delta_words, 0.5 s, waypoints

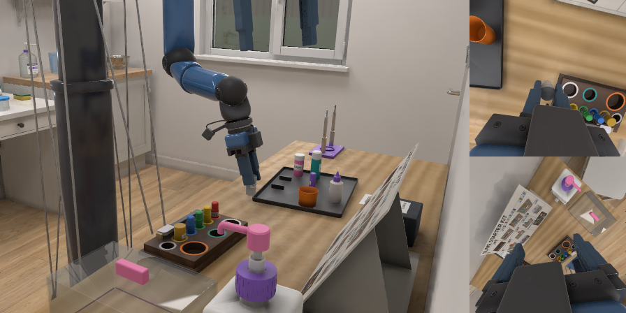R 66 33 694, 12 99 -9, -92 8 -37, 94. L 57 392 1075, 26 96 -12, -45 1 -89, 26. Base. Camera 517, 1 30 95, 100 -4 0

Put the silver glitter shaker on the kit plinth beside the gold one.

R right 0 L left 87 up 2 near 87 tipaway 0 close 6 B500500500
